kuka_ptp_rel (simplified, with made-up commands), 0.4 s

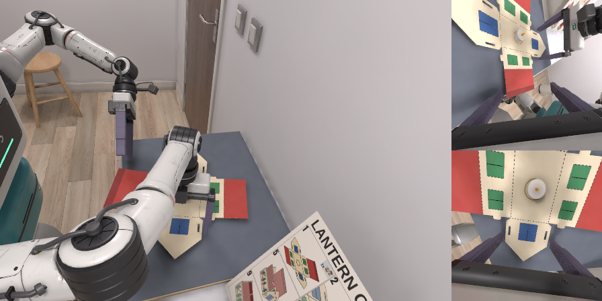R joints 102 10 -106 81 -77 89 -7, 470 -55 40, -5 -18 -98, 97 -25 0, 128. L joints 117 80 -125 122 -43 57 17, 340 171 100, -6 -76 -64, -6 -64 77, 128. Torso joints 249. Camera 412 -449 679, 26 70 -67, 96 -24 13

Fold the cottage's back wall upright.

R: PTP_REL {A1 -3.76, A2 15.17, A3 4.82, A4 13.98, A5 -4.08, A6 -21.38, A7 -0.13}
R: GRIP(77.7)
